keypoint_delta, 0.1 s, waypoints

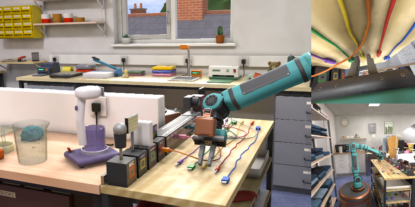R 154 451 1257, -26 71 -65, 93 0 -38, 21. Base. Camera 471, 0 19 98, 100 3 0

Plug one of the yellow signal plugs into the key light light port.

R499504500 B500500500
